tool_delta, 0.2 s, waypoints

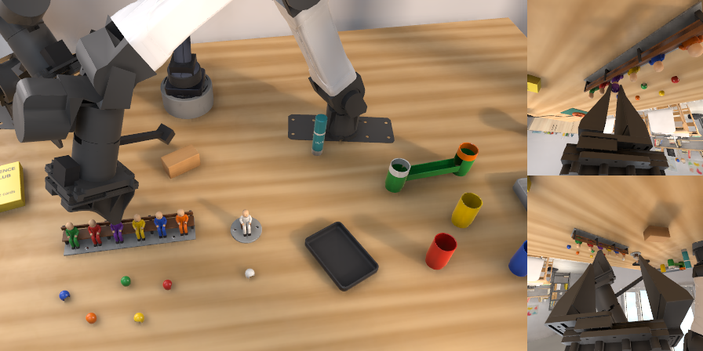R -282 504 526, 48 77 -41, 56 8 82, 75. L -219 574 412, -26 91 -33, 72 -4 -69, 13. Camera 625, 1 76 65, 100 -1 0

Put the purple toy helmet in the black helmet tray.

R500500500500500500500 L494500488500500500497
